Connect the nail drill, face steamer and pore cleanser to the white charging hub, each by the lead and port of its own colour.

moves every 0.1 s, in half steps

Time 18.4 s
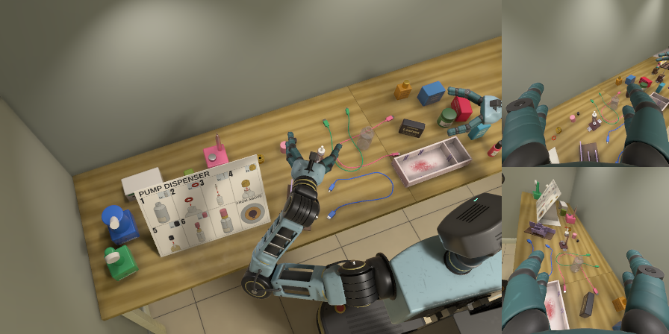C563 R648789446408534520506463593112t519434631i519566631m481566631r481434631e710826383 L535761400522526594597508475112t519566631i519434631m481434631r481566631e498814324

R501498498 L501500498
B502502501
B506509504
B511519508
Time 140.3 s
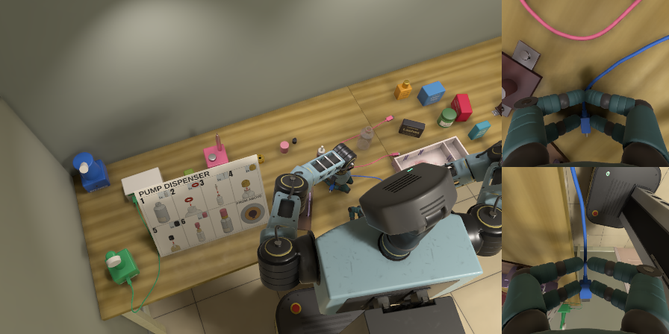C563 R578855374456588483537500407003t519490609i519510609m481513611r481487611e664762387 L567870424502600503583500444000t519505610i519493610m481487609r481513609e519779373

hold
hold
L499494497t500496497i500506496r500496498
L499488497t500500498i500502497m500504499r500497499
L499480497t500504499i500499498m500503500r500497500
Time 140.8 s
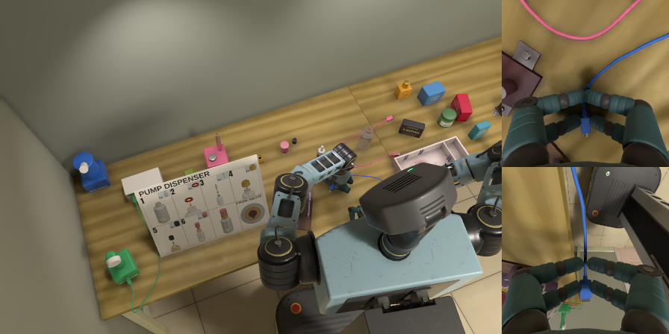C563 R578855374456588483537500407003t519490609i519510609m481513611r481487611e664762387 L567870424502600503583500444000t519505610i519493610m481487609r481513609e518779373

L499472497t500505499i500497499
L499460497m500504500
L499450497r500496499
L497450497m500505499r500495499
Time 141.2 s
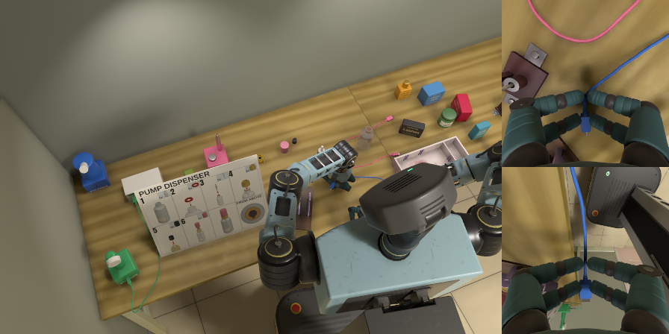C563 R578855374456588483537500407003t519490609i519510609m481513611r481487611e664762387 L567865424502600503583500444003t519510609i519490609m481487611r481513610e515777375

L497456497m500505498r500494498
L497472497500500500500m500506497
L499484497m500506496r500494497
Lm500507495r500493496
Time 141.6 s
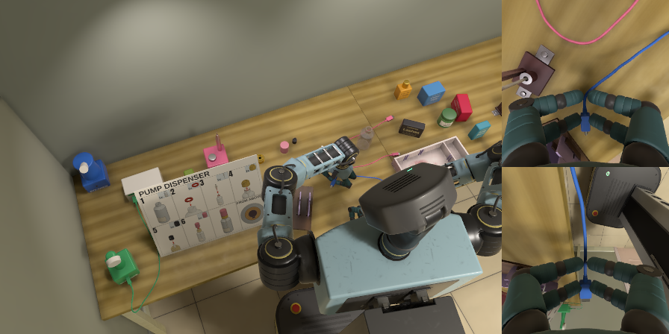C563 R578855374456588483537500407003t519490609i519510609m481513611r481487611e664762387 L567859424502600504583500444004t519510609i519490609m481488611r481512611e511774376

hold
Lm500508495r500492495
Lm500508495
R498498499 L499496497m500508494r500492494
R504492506499504502500 L500490496500494500500r500491494
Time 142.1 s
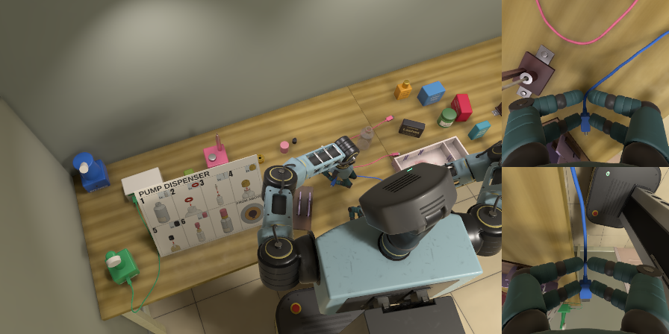C563 R578855374456588483537500407003t519490609i519510609m481513611r481487611e664762387 L567859424502600503583500444004t519510609i519490609m481488611r481512611e511774376

R511482515499508502500 L500480494498486499500m500509493r500491493
R527466533498516506500e546482469 L503460488498470499500
R543450553499524508500e565468454 L508440482496454500500m500510493r500490493
R558432572500532511500 L511420474494438500500m500510492r500490493
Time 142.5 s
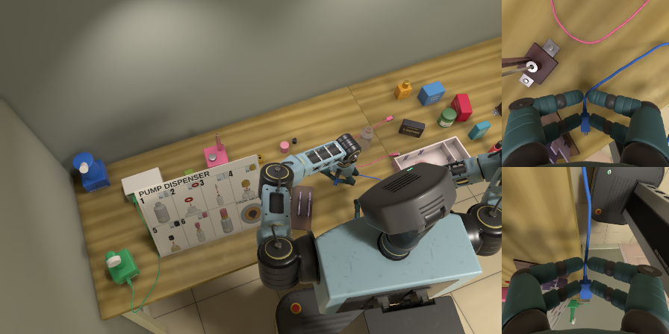C563 R582849380452587486529500404003t519490609i519510609m481513611r481487611e670759383 L568853422502600502591499459004t519510609i519490609m481488611r481512610e509772377

R569420583499538513500 L513406469489426500500
R572412591498542514500 L516396468489420500500m500511492r500490492
R571408595498546514500 L514392467489416500500m500511492r500489492
R567406598500548515500 L514392467487414499500m500511492
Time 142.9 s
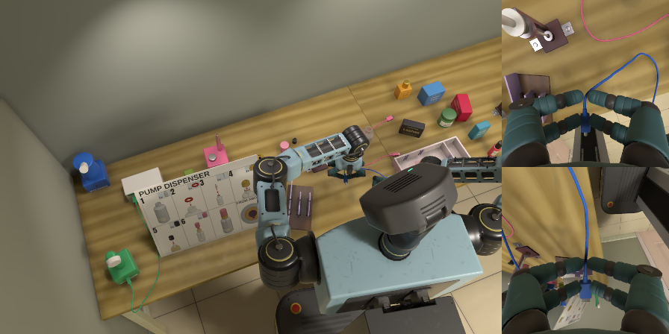C563 R593836395444583497506501400003t519490609i519510609m481513611r481487611e682751371 L571837417502600498600498501004t519510609i519490609m481488610r481512610e505767379

R563402598502550516500 L513392469487414499500m500512491r500489491
R556400598504554517500 L514394471486414498500r500488491
R550396597506558516500 L514394473486416496500
R543392599509564515500 L515398476484416496500m500513490r500488491
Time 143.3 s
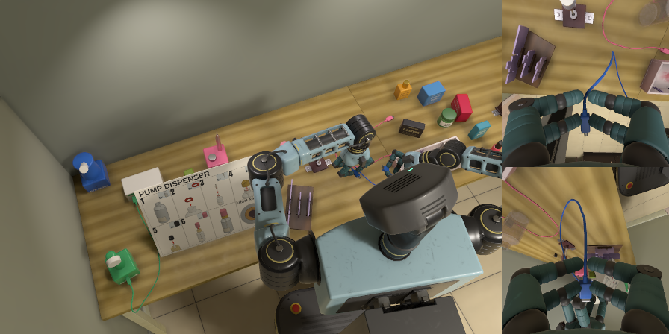C563 R602820411439578516477502403003t519490609i519510609m481513611r481487611e689747359 L573820413506600493589498546004t519510609i519490609m481488610r481512610e502763381

R537390598511566515500 L515402480484416491500r500488490
R530388599511570515500 L515406489484416487500r500487490
R526388598513570516500 L515412500485418483500
R523388599513572514500 L515414511490418478500m500514489
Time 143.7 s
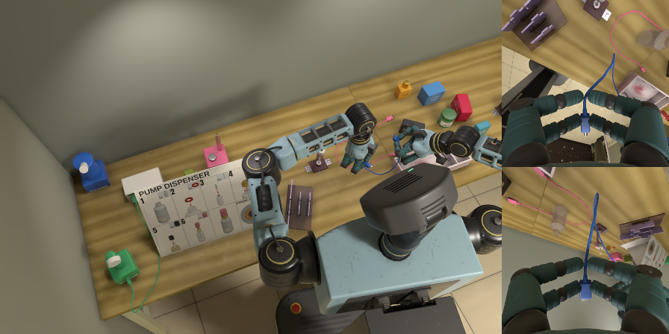C563 R608803428444572542443504418003t519490609i519510609m481513611r481487611e691745353 L576806412517598491559497581004t519510609i519490609m481488610r481511610e500759381

R523386599513572514500 L516416520494420474500r500487489e476500496
R521386598513572514500 L514414528500420470500r500486489e470502494
R520386595513570514500 L514416534505420467500e470500494
R519396588512564514500 L515414537508422465500m500515488e469492496
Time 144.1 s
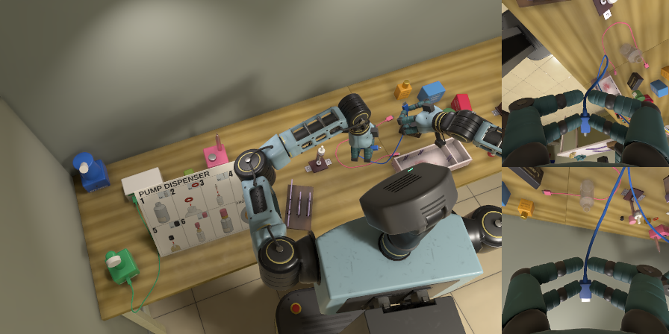C563 R612785444460565565416503445003t519490609i519510609m481513611r481487611e690743356 L579792417534594502518491598004t519510609i519490609m481488610r481511610e495759380

R517410577511556511500e479476550 L516416539510422465500r500486489e476492496
R512432559509544510500 L517414542513422464500r500485488e479488498
R507452540506532507500 L519414543515422465500m500516488e487490499
R504472521505518504500 L519414543516422463500m500516487
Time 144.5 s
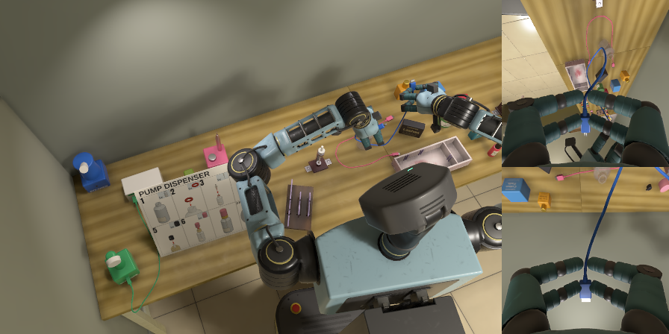C563 R614775454472560575406500465003t519490609i519510609m481513611r481487611e688740363 L582781424544587522480485597004t519510609i519490609m481488610r481511610e492757380

L519416543516422463500
L519416543516422463500r500484487
L519416543515422465500m500517487
L519416543515424465500m500517486
